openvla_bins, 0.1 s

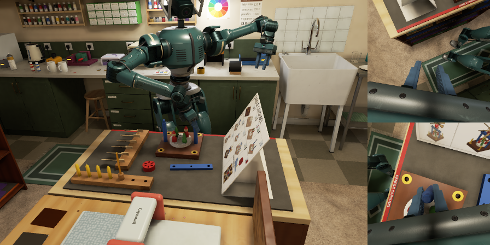R 60 28 1261, 40 75 54, 34 42 -84, 19. L 414 -300 1395, -18 95 25, -70 -30 64, 32. Base. Camera 734, -5 -88 -47

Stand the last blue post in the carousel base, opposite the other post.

128 128 128 128 128 128 106 128 128 128 128 128 128 75 128 128 128
